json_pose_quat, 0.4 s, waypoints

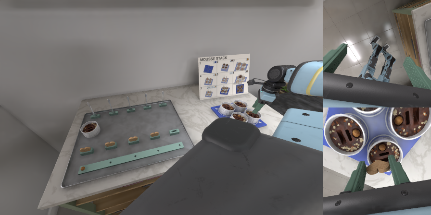R 179 -754 107, 0 -1 -100, 33 -94 1, 44. L 303 332 335, -1 0 -100, 49 -87 -1, 110. Base. Head -39 42. Camera 149 -53 536, 57 -47 -67, -64 -77 0
{"right": {"position": [0.179, -0.754, 0.107], "rotation": [0.004, 0.986, 0.169, 0.001], "gripper": 0.044}, "left": {"position": [0.303, 0.332, 0.335], "rotation": [0.002, -0.967, -0.255, 0.004], "gripper": 0.110}, "base": [0.000, 0.000, 0.000], "head": [-0.689, 0.733]}

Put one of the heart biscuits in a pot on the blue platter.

{"right": {"position": [0.168, -0.776, 0.087], "rotation": [0.005, 0.983, 0.185, 0.001], "gripper": 0.042}, "left": {"position": [0.304, 0.331, 0.335]}}
